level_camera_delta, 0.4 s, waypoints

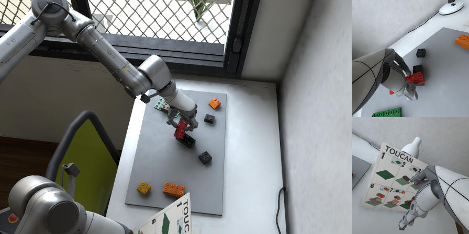R -118 734 184, 0 100 0, 94 0 -33, 104, tips 9 -10 133, 25 112 135, 7 113 135, -11 113 131. L 28 933 621, -4 99 -15, -95 0 31, 13, tips 16 -30 123, 18 -70 124, 7 -48 71, -11 -45 63. Base. Camera 1764, 1 81 58, 100 -1 0

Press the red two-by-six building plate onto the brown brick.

R500500500500500500500 L464500606501519500487t502485495i502515493m500499498r500499498 B500500500
